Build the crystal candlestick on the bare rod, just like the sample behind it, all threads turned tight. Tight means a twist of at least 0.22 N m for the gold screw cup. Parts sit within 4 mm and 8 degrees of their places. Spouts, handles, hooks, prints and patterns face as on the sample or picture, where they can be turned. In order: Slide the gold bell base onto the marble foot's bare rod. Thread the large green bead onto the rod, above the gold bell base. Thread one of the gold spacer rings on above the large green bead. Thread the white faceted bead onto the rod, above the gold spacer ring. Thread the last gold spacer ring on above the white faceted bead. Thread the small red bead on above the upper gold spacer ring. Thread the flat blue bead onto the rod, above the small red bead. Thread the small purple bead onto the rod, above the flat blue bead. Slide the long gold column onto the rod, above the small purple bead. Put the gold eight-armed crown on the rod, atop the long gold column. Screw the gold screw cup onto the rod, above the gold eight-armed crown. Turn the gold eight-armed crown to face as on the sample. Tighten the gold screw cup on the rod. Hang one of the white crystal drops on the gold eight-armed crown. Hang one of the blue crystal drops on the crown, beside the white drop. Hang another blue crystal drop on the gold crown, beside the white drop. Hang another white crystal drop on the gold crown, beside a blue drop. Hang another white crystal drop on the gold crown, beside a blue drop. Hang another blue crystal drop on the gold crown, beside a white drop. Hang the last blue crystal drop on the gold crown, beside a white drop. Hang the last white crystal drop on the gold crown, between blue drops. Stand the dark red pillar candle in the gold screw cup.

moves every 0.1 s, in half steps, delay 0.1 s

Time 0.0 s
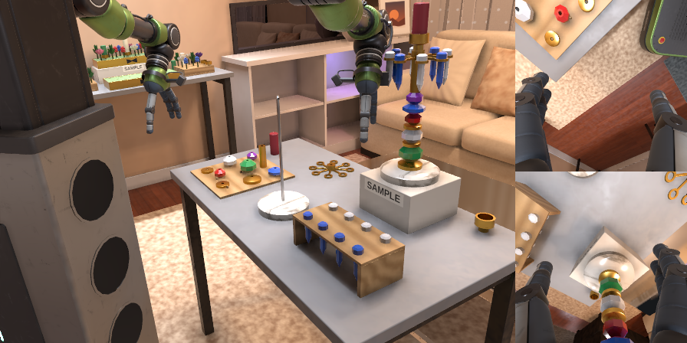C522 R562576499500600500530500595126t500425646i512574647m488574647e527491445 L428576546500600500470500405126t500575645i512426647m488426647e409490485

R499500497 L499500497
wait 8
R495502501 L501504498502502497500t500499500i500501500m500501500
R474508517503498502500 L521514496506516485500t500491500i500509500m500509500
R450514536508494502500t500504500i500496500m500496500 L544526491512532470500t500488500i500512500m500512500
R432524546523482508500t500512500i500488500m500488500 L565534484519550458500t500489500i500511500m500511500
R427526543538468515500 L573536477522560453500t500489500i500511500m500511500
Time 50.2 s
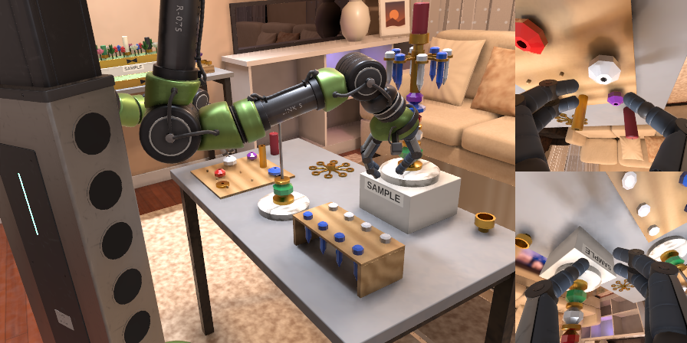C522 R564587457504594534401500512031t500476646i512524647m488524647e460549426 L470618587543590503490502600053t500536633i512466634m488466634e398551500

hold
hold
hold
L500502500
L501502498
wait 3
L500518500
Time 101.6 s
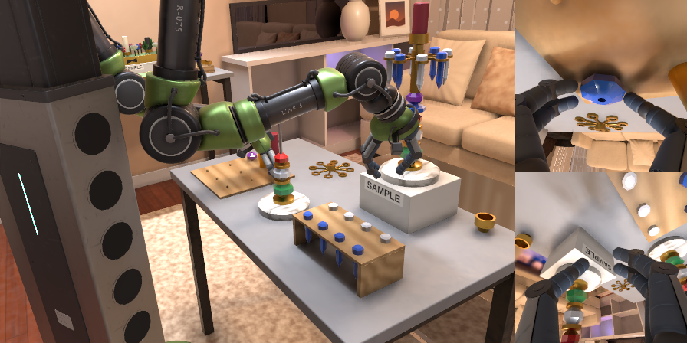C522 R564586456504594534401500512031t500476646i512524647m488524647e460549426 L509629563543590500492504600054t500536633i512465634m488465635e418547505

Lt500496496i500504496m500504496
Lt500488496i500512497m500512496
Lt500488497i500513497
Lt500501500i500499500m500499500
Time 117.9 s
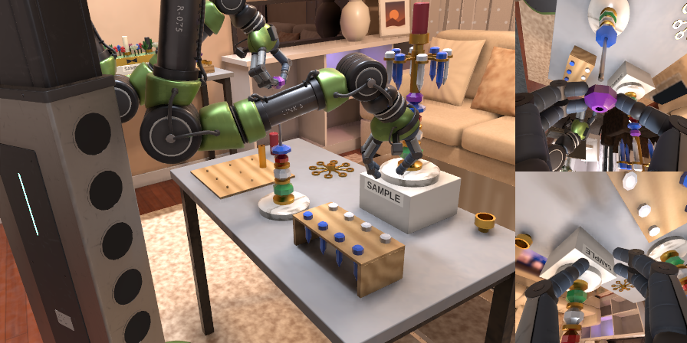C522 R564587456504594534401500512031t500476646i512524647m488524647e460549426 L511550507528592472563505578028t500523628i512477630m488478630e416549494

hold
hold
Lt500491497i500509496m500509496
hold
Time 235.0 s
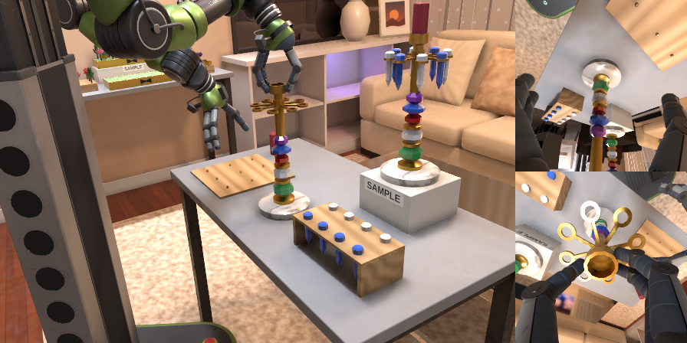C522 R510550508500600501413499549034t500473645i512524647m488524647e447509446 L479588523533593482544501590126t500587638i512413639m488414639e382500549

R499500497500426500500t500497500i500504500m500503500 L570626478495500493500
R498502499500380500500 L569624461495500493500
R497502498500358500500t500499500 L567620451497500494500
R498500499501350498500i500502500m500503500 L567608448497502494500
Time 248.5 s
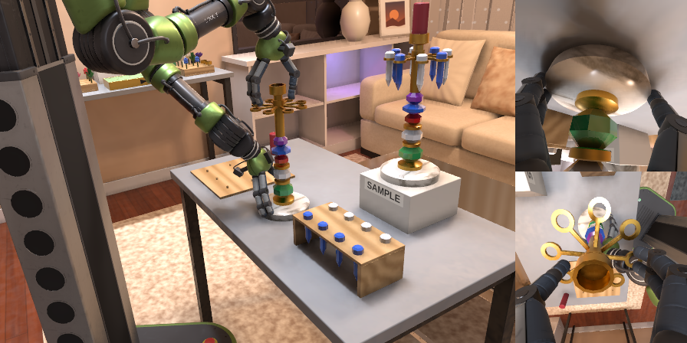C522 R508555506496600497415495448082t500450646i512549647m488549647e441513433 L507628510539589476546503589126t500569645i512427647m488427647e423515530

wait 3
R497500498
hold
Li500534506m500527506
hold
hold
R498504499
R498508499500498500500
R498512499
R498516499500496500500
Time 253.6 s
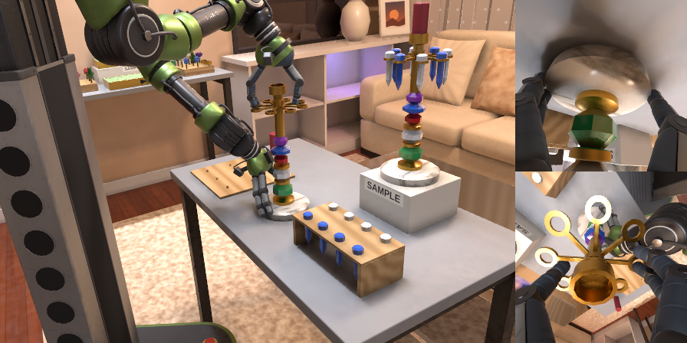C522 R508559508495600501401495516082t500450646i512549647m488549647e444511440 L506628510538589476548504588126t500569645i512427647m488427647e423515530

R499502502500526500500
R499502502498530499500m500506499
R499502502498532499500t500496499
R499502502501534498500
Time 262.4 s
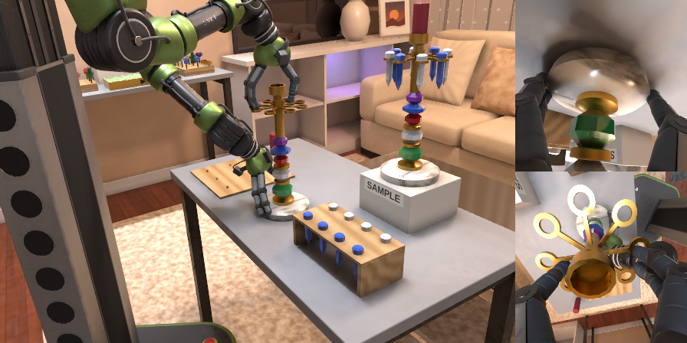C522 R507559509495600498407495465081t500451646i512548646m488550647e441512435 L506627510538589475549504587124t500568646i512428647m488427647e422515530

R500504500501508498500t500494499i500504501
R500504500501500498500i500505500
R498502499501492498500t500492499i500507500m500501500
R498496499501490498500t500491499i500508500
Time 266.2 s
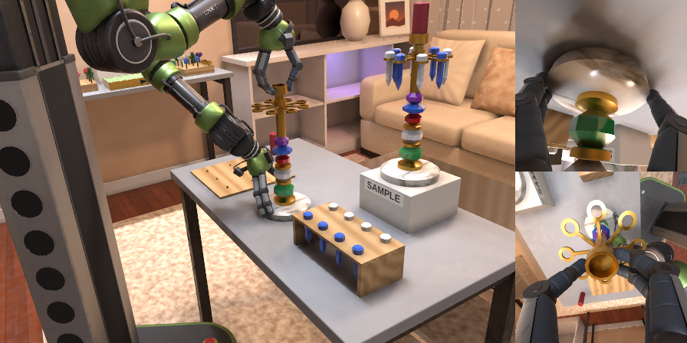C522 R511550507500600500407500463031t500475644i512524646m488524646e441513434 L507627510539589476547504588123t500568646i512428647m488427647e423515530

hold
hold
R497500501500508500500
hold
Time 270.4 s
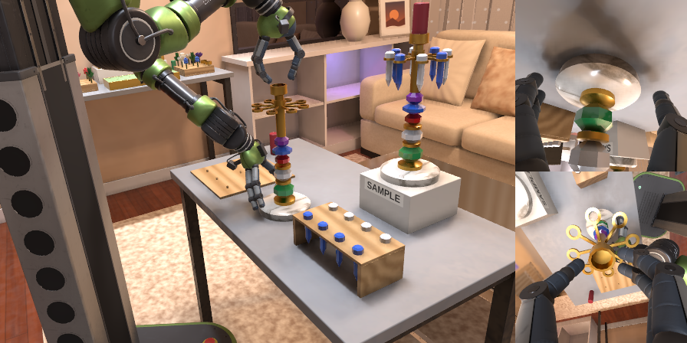C522 R511542504500600500404500474041t500470646i512529646m488528646e442512435 L501621513538589477546503589126t500575644i512423645m488422644e415514533

R521552374501506498500t500505500i500495500m500496500 L422394536504498505500t500487500i500511501m500510501
R524574373501506498500t500508498i500495499m500495499 L423390534504498505500t500489500i500513501m500513501
R532588384499508497500t500502500i500498500m500498500 L425388535504498505500t500489500i500512500m500512500
R540604419499508497500 L425386535506498506500t500488500i500512500m500511500
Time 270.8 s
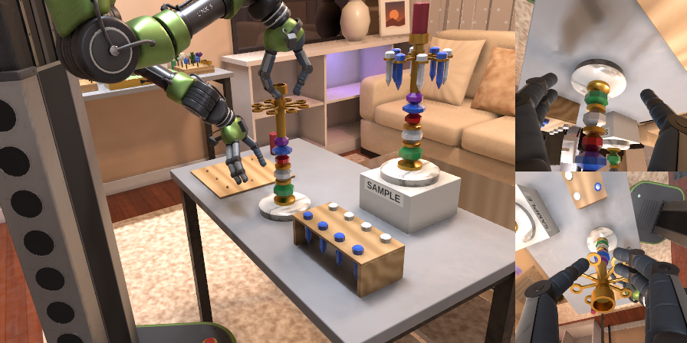C522 R515550485500600501403501477029t500477645i512523646m488524646e436514425 L489605519537591479545502589106t500561646i512439647m488436647e396508541

R551616455499508497500 L427386534506498506500t500489500i500511500m500511500
R562624480499508497500 L427384534506498506500t500489500i500512500m500511500
R567628488501508498500 L429386535506498506500t500489500i500512500m500511500
R569626473501508498500 L429386535506496506500t500489500i500512500m500511500
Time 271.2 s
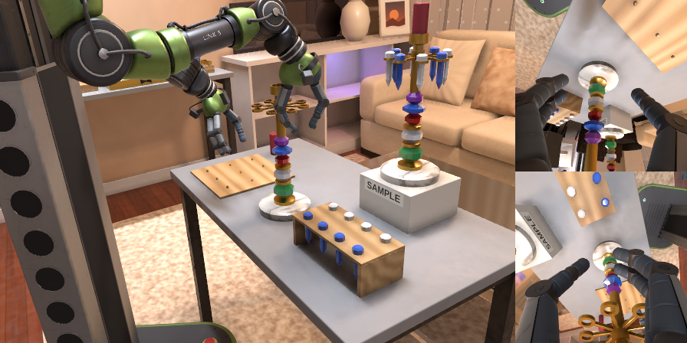C522 R523567477501600500402501481030t500476646i512523646m488523646e435515422 L477587525534592482544501590080t500548646i512452647m488449647e381500547

R566624453501508498500 L430388534t500488500i500512500m500512500
R557618441499508497500 L437400529504498505500t500488500i500512500m500512500
R547608442 L448416523t500488500i500512500m500512500
R533592454 L464444514t500489500i500512500m500512500
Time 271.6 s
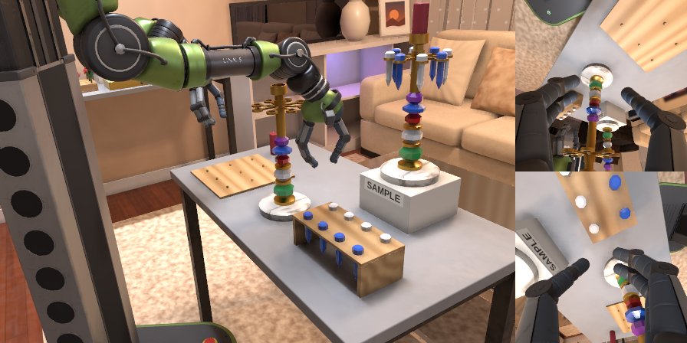C522 R533586471501600500401501485030t500476646i512523646m488523646e441514425 L467570530532594485543500590052t500534646i512466647m488463647e369489553

R521574471501502498500 Lt500494500i500505500m500512500
R511548485 Lt500496500i500505500m500506500
R504526493 L497498501i500501500m500502500
Lt500495499i500504499m500502499
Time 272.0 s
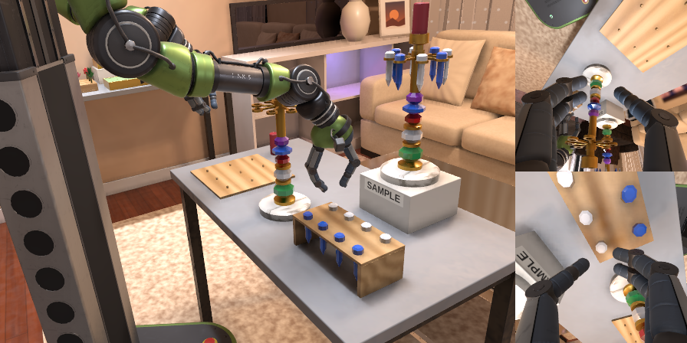C522 R537597466502600500401502487030t500476646i512523646m488523646e446513427 L464564531531594486543500590034t500525646i512475647m488474647e364484555

Lt500499500i500501500m500502500
Li500501500
Lt500502500
R500506500 Lm500501500
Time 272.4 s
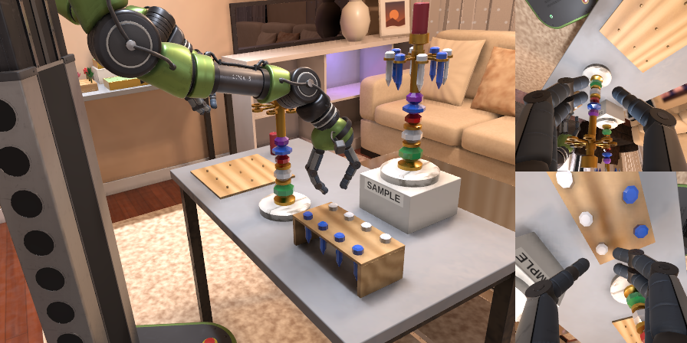C522 R537598466502600500401502487030t500476646i512523646m488523646e446513427 L464564532531594486543500590030t500523646i512476647m488476647e364484554

R500520500
R500536500
R500548500
R500550500
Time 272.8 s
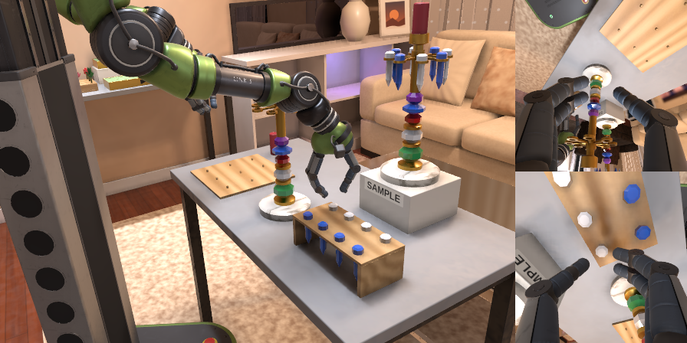C522 R537601466502600500401502487030t500476646i512523646m488523646e447513427 L464564532531594486543500590031t500525645i512476647m488476647e364484554

R500546500
R498538499
R500528500
R500520500
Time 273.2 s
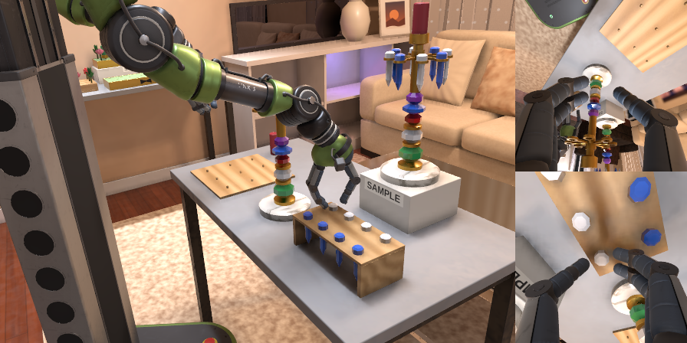C522 R537608466502600500401502487030t500476646i512523646m488523646e451511429 L464564532531594486543500590031t500525645i512476647m488476647e364484554

R501514498
hold
hold
R498504499t500504500i500497500m500496500
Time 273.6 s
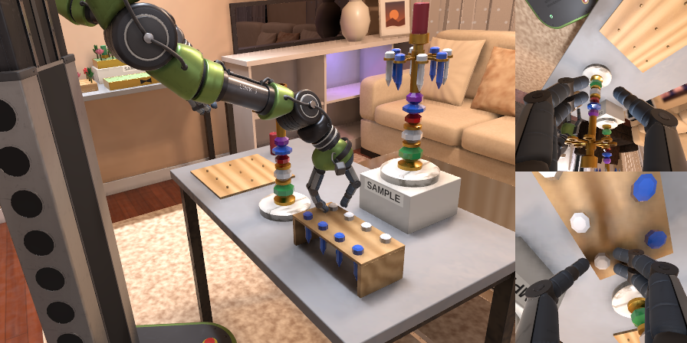C522 R537610466502600500401502487030t500476646i512523646m488523646e453511430 L464564532531594486543500590031t500525645i512476647m488476647e364484554

Rt500505500i500496500
Rt500505500i500496500m500495500
Rt500505500i500496500m500496500
Rt500505500i500496500m500496500
Rt500505500i500496500m500496500
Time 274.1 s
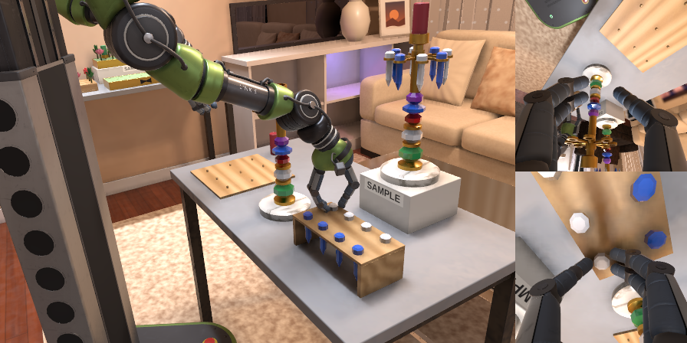C522 R537610466502600500401502487021t500481646i512519646m488519646e453511430 L464564532531594486543500590031t500525645i512476647m488476647e364484554

Rt500505500i500496500m500496500
Rt500500499i500496500m500495500
Rt500504498i500498499m500498499
Rt500508497i500496498m500496498
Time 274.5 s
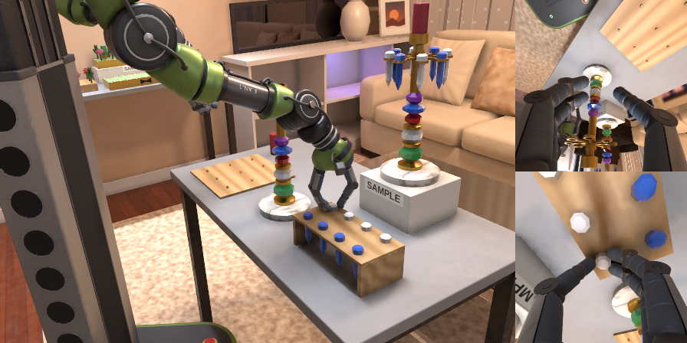C522 R537610466502600500401502487015t500484646i512516647m488516647e453511430 L464564532531594486543500590031t500525645i512476647m488476647e364484554

Rt500512495i500494497m500494497
Ri500493498m500493498
Rt500510496
Ri500492498m500492498
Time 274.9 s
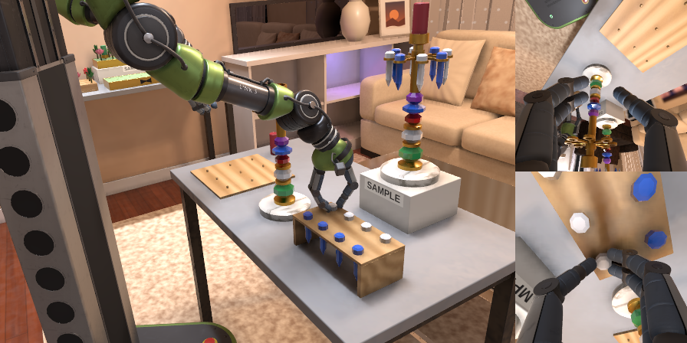C522 R537610466502600500401502487013t500486645i512516646m488516646e453511430 L464564532531594486543500590031t500525645i512476647m488476647e364484554

Ri500492497m500492497
hold
hold
hold
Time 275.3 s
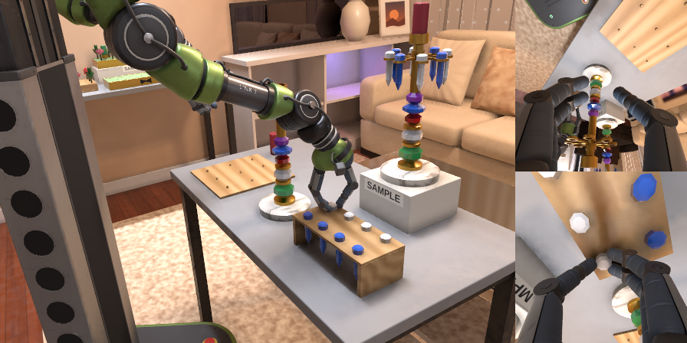C522 R537610466502600500401502487012t500486645i512516646m488516646e453511430 L464564532531594486543500590031t500525645i512476647m488476647e364484554

hold
R500504500
hold
hold
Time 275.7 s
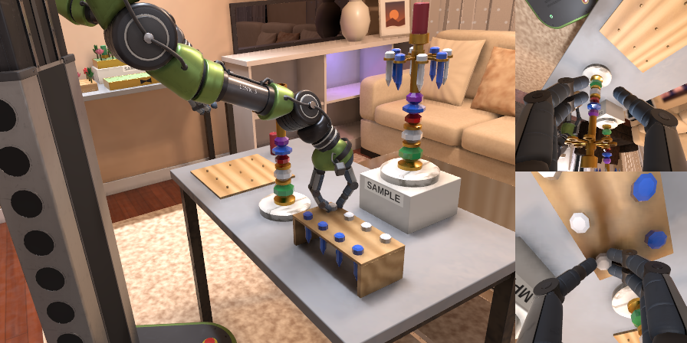C522 R537610466502600500401502487012t500486645i512516646m488516646e453511430 L464564532531594486543500590031t500525645i512476647m488476647e364484554

hold
R500480500
R500454500
R500416500
R498388499
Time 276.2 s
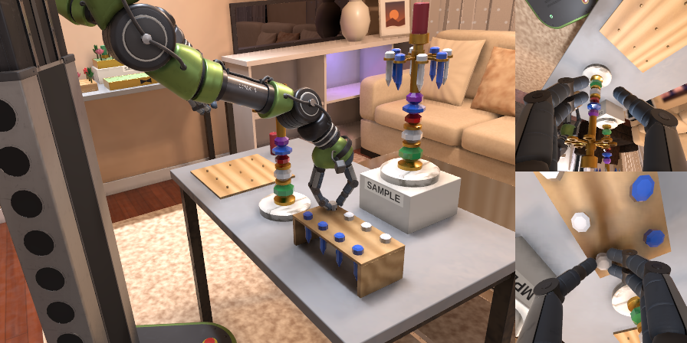C522 R537607466502600500401502487012t500486645i512516646m488516646e451511429 L464564532531594486543500590031t500525645i512476647m488476647e364484554

R499368502
R500360507
R501360522
R506362538
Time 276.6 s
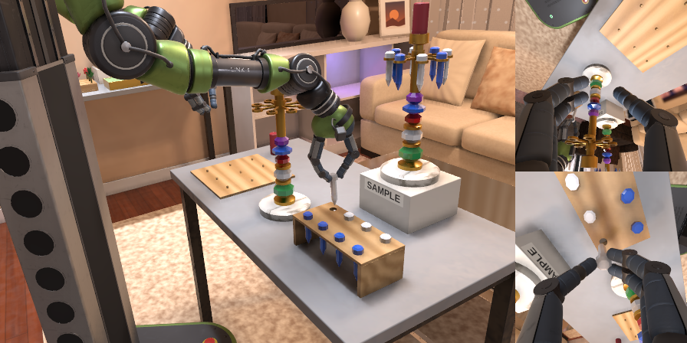C522 R537588466502600501401502487012t500486645i512516646m488516646e444513426 L464564532531594486543500590031t500525645i512476647m488476647e364484554

R510372559
R515378575
R515386587
R516388592
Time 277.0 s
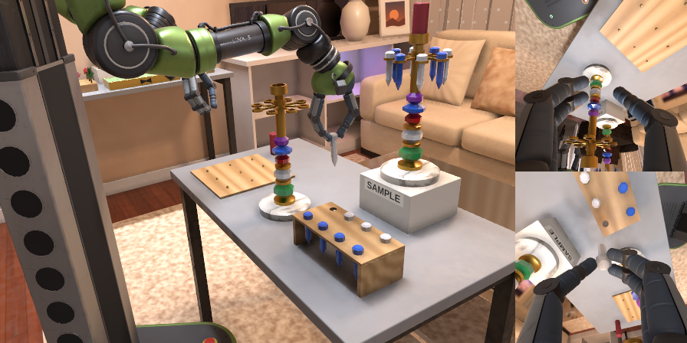C522 R539568474502600500401502487012t500486645i512516646m488516646e446513428 L464564532531594486543500590031t500525645i512476647m488476647e364484554

R514390596
R513392598
R502394600
R488400601
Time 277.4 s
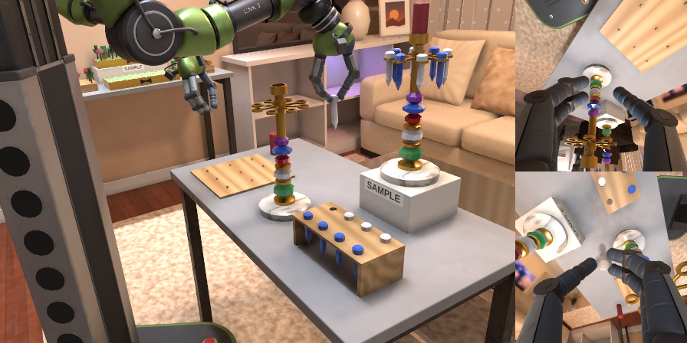C522 R542550489502600500401502487012t500486645i512516646m488516646e454509436 L464564532531594486543500590031t500525645i512476647m488476647e364484554

R458416598
R428438590t500508497i500492497m500492497
R397470575
R381496559
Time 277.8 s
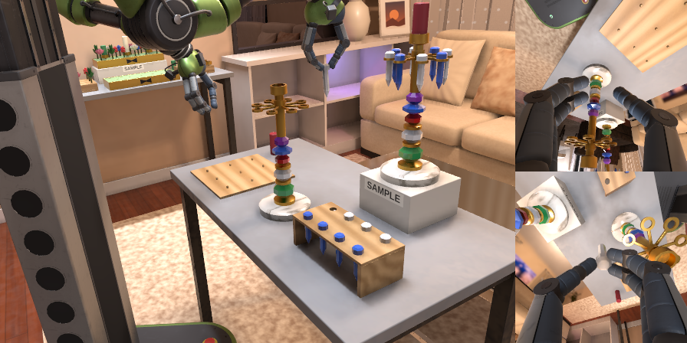C522 R537536505502600500401502487012t500486645i512516646m488516646e458506445 L464564532531594486543500590031t500525645i512476647m488476647e364484554

R387506557
R406506559
R439512555
R466522543
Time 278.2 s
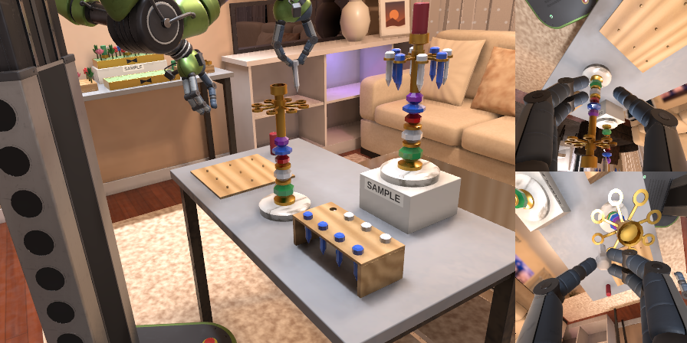C522 R520535515502600500401502487012t500486645i512516646m488516646e451507447 L464564532531594486543500590031t500525645i512476647m488476647e364484554

R485522526
hold
R498506503
hold
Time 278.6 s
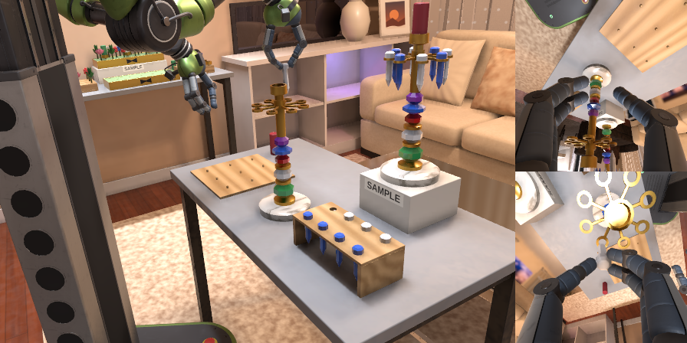C522 R516538521502600500401502487012t500486645i512516646m488516646e450507449 L464564532531594485543500590031t500525645i512476647m488476647e364484554

hold
hold
hold
R501506498499500502500
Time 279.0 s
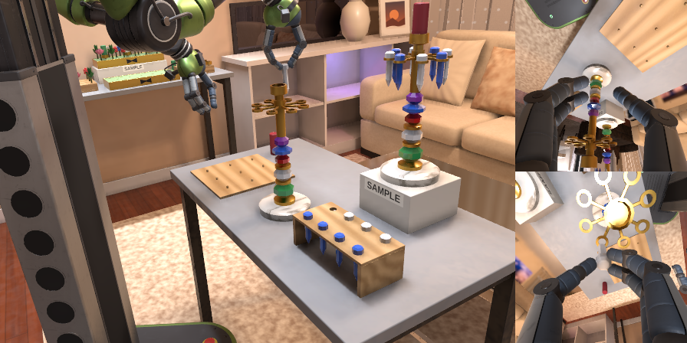C522 R516538521502600500401502487012t500486645i512516646m488516646e450506450 L464564532531594486543500590031t500525645i512476647m488476647e364484554

R502514497498500503500
R502528497
R499544497
R499564497
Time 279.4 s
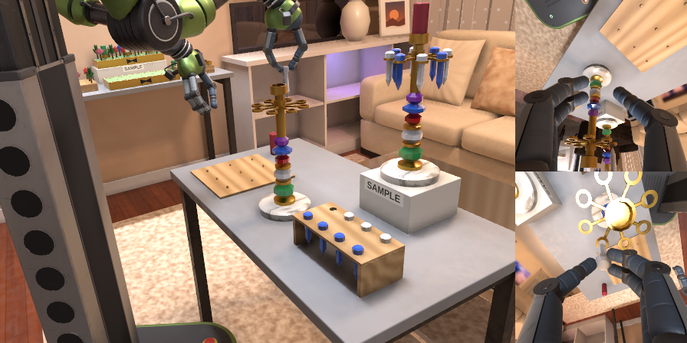C522 R517540521501600499401501487012t500486645i512516646m488516646e451506450 L464564532531594486543500590031t500525645i512476647m488476647e364484554

R499576497
R499572497
R499562497
R498546499
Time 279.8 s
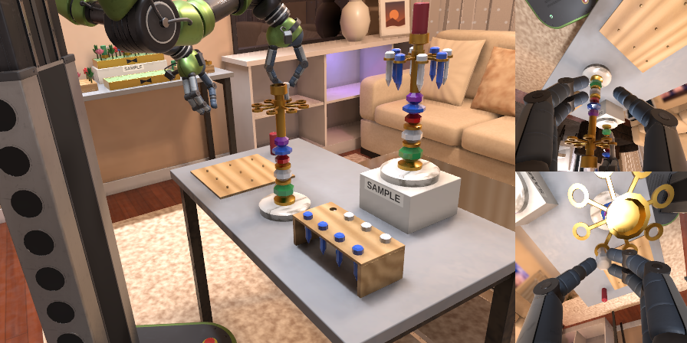C522 R517551521500600499401500487012t500486645i512516646m488516646e450507449 L464564532531594486543500590031t500525645i512476647m488476647e364484554

R498534499t500506499i500494498m500494498
R498522499t500502499i500498499m500498499
Rt500499500i500501500m500501500
Rt500498499i500502500m500502500
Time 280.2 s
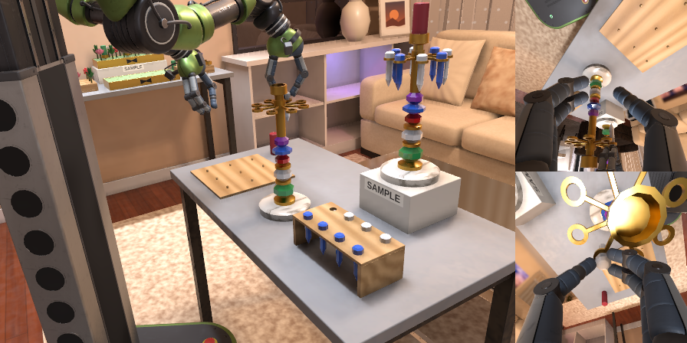C522 R517556521500600499401500487014t500485645i512516646m488516646e449507448 L464564532531594486543500590031t500525645i512476647m488476647e364484554

R499504497t500497500i500503500m500503500
Rt500496500i500504500m500504500
Rt500497500
Rt500496500
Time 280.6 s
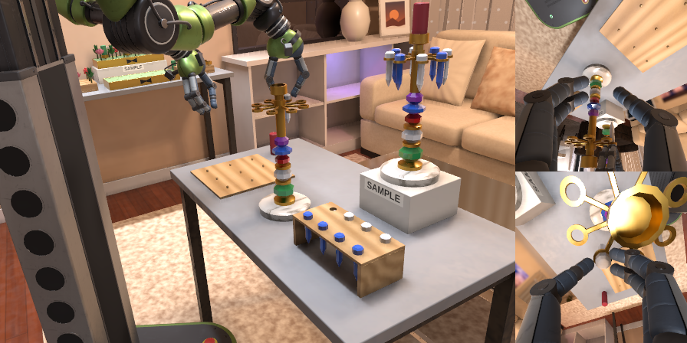C522 R517556521500600499401500487021t500481645i512519646m488519646e449507448 L464564532531594486543500590031t500525645i512476647m488476647e364484554

hold
hold
Rm500501500
hold
hold
Rt500499500
Ri500501500
R498500496
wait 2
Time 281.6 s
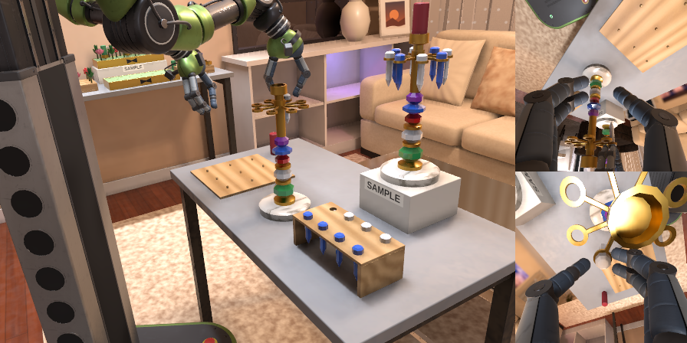C522 R517556521500600499401500487027t500477645i512522646m488522646e449507448 L464564532531594485543500590031t500525645i512476647m488476647e364484554

hold
hold
R498470499
R502436497t500498500i500502500m500502500
R511400488
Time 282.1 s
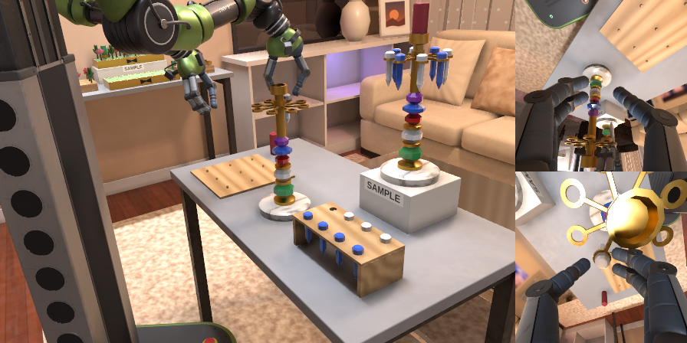C522 R516554520500600499401500487027t500477645i512522646m488522646e449507448 L464564532531594486543500590031t500525645i512476647m488476647e364484554

R526388471
R551408444
R575444418
R588488398
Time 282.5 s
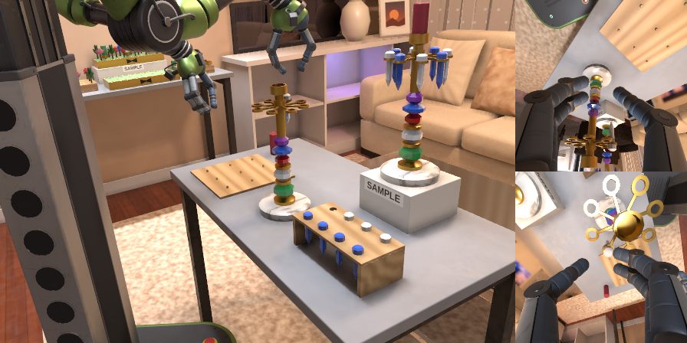C522 R521539516501600500401501487031t500475645i512524646m488523646e451507448 L464564532531594485543500590031t500525645i512476647m488476647e364484554

R589522389
R570554386
R545580385501500498500
R514598391
